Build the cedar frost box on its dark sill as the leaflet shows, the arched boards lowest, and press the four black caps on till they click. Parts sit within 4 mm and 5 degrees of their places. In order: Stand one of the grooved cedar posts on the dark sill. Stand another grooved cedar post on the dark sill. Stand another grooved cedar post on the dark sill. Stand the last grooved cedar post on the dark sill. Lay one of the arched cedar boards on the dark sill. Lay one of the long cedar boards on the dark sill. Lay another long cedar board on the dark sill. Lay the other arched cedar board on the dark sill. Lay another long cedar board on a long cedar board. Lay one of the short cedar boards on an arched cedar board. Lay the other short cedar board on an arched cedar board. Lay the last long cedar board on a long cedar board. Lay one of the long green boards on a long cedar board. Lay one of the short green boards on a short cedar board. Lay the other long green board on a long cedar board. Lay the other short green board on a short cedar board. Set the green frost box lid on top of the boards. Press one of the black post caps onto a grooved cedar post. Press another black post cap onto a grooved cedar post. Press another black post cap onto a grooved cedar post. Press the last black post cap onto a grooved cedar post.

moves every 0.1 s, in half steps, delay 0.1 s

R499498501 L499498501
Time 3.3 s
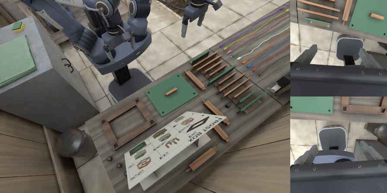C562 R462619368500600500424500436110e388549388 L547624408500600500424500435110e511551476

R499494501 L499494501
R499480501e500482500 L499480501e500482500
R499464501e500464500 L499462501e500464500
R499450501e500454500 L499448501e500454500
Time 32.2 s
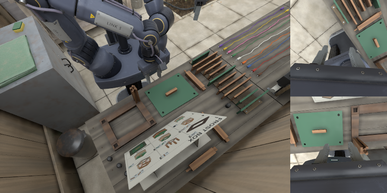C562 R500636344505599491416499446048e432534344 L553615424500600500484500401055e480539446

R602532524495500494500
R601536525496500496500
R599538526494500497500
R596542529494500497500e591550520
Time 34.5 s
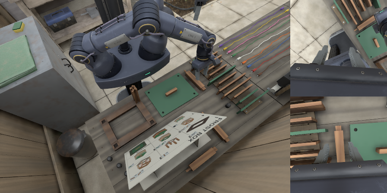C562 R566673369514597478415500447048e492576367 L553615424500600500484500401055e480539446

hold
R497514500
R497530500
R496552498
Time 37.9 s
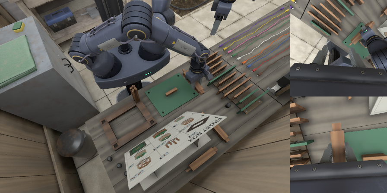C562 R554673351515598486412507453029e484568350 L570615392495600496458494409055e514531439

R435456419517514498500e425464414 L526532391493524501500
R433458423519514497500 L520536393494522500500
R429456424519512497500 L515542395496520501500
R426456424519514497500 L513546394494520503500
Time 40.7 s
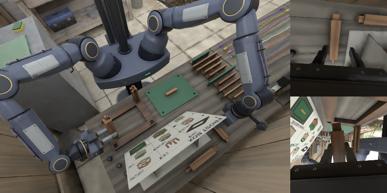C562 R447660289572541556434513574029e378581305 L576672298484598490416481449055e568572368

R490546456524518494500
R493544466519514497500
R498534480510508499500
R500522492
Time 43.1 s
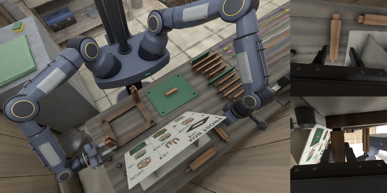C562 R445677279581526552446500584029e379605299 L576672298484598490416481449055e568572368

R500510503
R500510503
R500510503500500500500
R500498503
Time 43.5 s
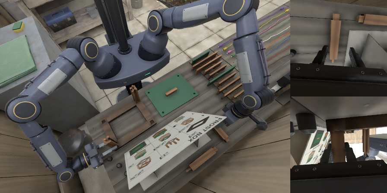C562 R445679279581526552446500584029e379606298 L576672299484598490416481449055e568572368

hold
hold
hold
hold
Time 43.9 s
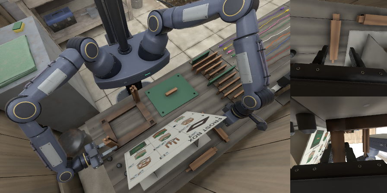C562 R445679279581526552446500584029e379606298 L576672298484598490416481449055e568572368

hold
R501498501500500500527
hold
hold
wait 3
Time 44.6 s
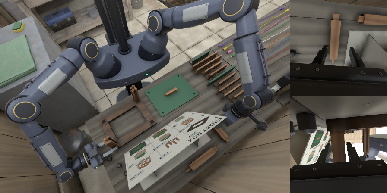C562 R445679279581526552446500584048e379606298 L576672298484598490416481449055e568572368

hold
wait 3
L501512501
L501528501
L501550501
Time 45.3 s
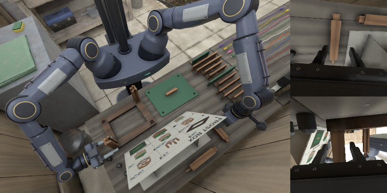C562 R445679279581526552446500584056e379606298 L576674298484598490416481449055e568573368

L501564501
L501566501
L500560503
L501540501
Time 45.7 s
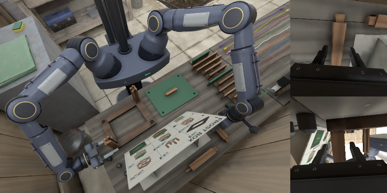C562 R445679279581526552446500584056e379606298 L576687298483598490416481449055e569580364

L501524501
L500510503
hold
hold
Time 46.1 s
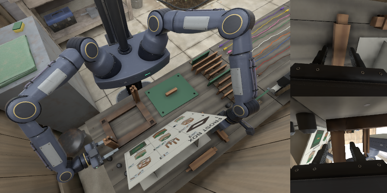C562 R445679279581526552446500584056e379606298 L576692298484598490416481449055e570584363

L500498503499500499460
L500500503499500499460
L500498500500500500460
L500498500
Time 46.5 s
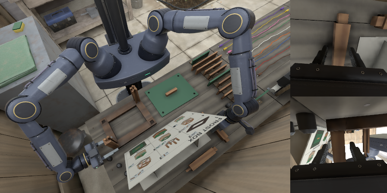C562 R445679279581526552446500584056e379606298 L576692298484598490416481449051e570584363

L499498501500500500460
L500500503500500500470
hold
hold
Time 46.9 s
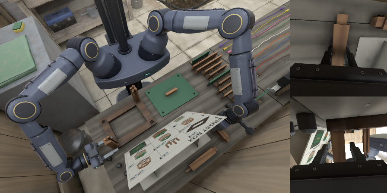C562 R445679279581526552446500584056e379606298 L576692298484598490416481449029e570584363

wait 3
R489492497 L500486503
R478484490 L498470504
R461472481 L498448507501500501500
R449460476500500500496 L498430515503500503500
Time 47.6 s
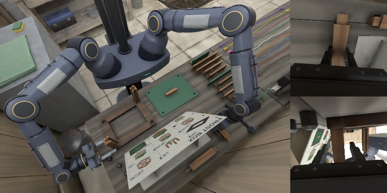C562 R442677277581526552446500584056e379605299 L576688299484598490416481449029e570582363

R443442484496500501500 L497414532507496505500
R449428500491502502500 L492410548514494506500
R461416519483502505500 L484410560518492508500
R474412531475502509500 L473412565521492511500
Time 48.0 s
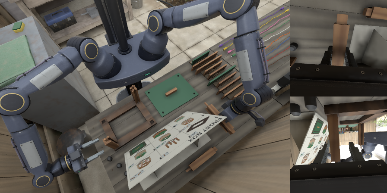C562 R431665275581529550447502585052e374597302 L575671305481598496419482445029e568571369

R485406540468502510500 L460416569522490512500
R495406545465502512500 L446420565523490514500
R503406548465502512500 L430426557525490513500
R510406553467502511500 L420432548525490513500e476464519
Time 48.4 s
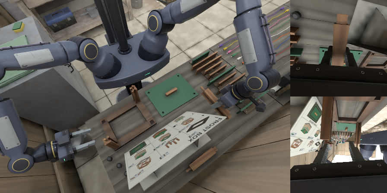C562 R428646283579546540447517583052e371571315 L566654319473596509424485437029e564559377

R517406555467500511500 L409442542525488513500
R521410554468500510500 L403448536525488513500
R528412555470502511500 L397454526525490513500
R532416557470502511500 L393460518525490513500
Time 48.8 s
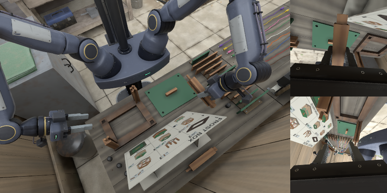C562 R432627294575561527446532578052e376547337 L547642327464590524431491428029e558551381

R541420557468502510500 L392466511523490514500
R548424559468502510500 L389466506523488514500
R555432561468502510500 L391468499523488514500
R563438561468502510500e571478635 L390470491525488513500
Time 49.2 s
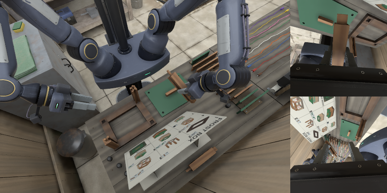C562 R442611305569571510444544570052e390532364 L524635329454581535437498422029e553549377

R570450560468502510500 L392472482525488513500
R579462558468502512500 L394470475526488514500
R585474555467502511500 L401468468523488514500
R587488551470502508500e531522591 L415468466521490511500
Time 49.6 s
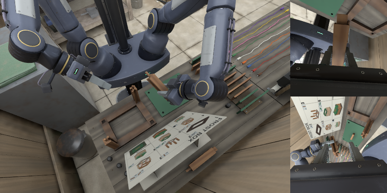C562 R457601317563577492441554560052e403530391 L502629325444569545444508418029e547552368

R584502543474502507500 L437474468517492509500
R573512531478502506500 L460482477510494508500
R553514520487500504500 L481490488
R531512510493500501500
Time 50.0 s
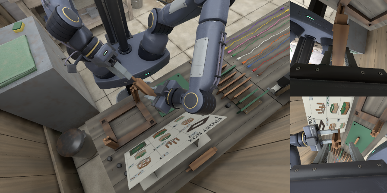C562 R474603324558578477438560551052e409533406 L491625319438561549447513416029e543556360

R513506502 L499498501500500500500
hold
hold
hold
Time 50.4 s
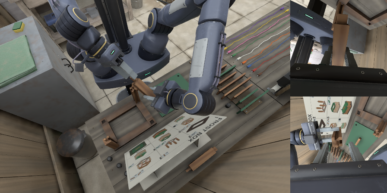C562 R477604325558578476438561550052e409533406 L490624319437561549447514416029e542556360

R504506499
R513514494501500501500
R522526488
R528534483501500501500
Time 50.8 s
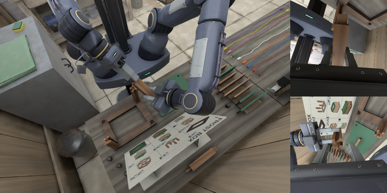C562 R478606324557579476438560550052e410532403 L490624319437561549447513416029e542556360

R528538486
R526536490
R520526495
R511516498
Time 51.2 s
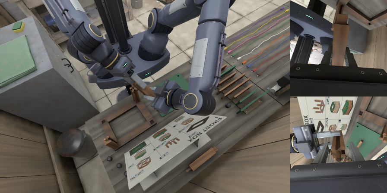C562 R484614320557579477438560550052e411529391 L490624319437561549447513416029e542556360

R506506500
hold
hold
R498498504500500500460
R497498503500500500460
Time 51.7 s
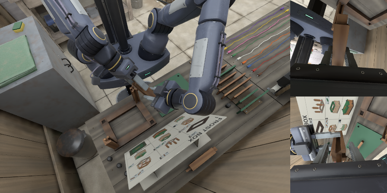C562 R486615320557579477438560550052e412528387 L490624319437561549447513416029e542556360

R499500501500500500460
hold
R500498503
R500498503500500500462
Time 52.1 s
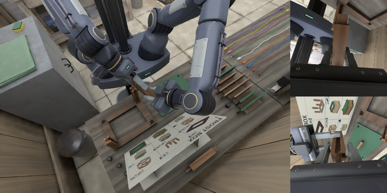C562 R485615320557579477438560550038e412528387 L490624319437561549447513416029e542556360

hold
hold
hold
R497498503
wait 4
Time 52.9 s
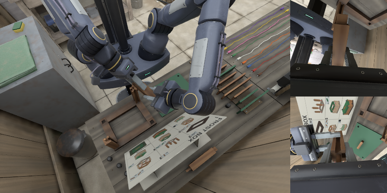C562 R485615320557579477438560550029e412528388 L490624319437561549447513416029e542556360

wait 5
L500500503500500500526
hold
hold
R497498503
hold
hold
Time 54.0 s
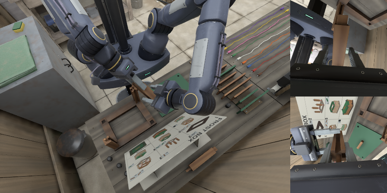C562 R485615320557579477438560550029e412528388 L490624319437560549447514416055e543556360

hold
hold
L507490496
L516482488
R496494504 L529472479499500499500
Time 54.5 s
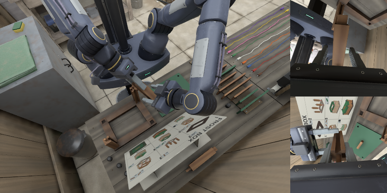C562 R485615320557579477438560550029e412528388 L491623318437560549447514416055e543556360

R490488504 L540464475496500496500
R480480502501502504500 L545470481492500488500
R473478497507506510500 L546482491487500482500
R472490490510512518500 L546502510483500478500
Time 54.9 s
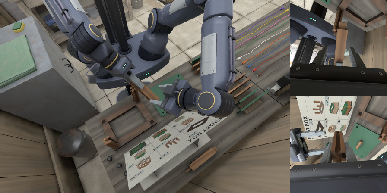C562 R482613320555580477437558551029e412529391 L500618313441566547448513416055e543556360

R478508479514516522500 L551518527480500472500
R492530470516518526500 L556534544478498469500e509456567
R506550468516518526500 L558540553478498469500
R517568468516518526500 L566546562478498469500
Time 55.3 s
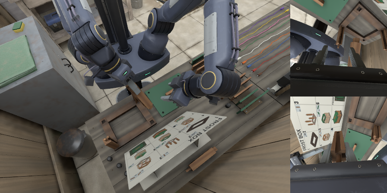C562 R479616315538590481435541564029e425529392 L511622319455582535451510413055e544548370

R527580470517518525500 L569550567478500469500
R531588475517518525500 L568552573479500471500
R534592481517516525500 L567552574480500472500
R532592490514516525500 L567550574480500472500
